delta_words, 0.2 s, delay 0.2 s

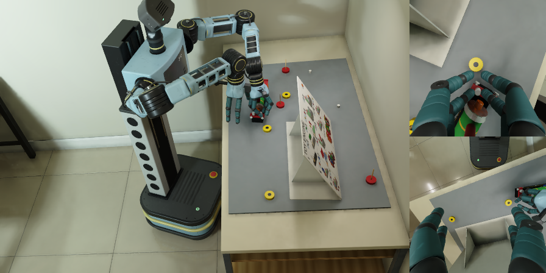R -15 1138 1211, 0 100 0, 37 0 93, 112, tips 19 -66 131, 19 66 131, -19 66 131, -19 -66 131. L 84 1350 1395, 10 94 -33, -96 0 -29, 10, tips 19 13 131, 19 -14 131, -19 -13 131, -19 14 131. Base. Camera 2213, -9 72 68, 99 13 0

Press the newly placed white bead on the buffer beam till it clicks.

R right 0 L up 5 tipaway 0 close 10t500492500i500507500m500508500r500493500 B500500500
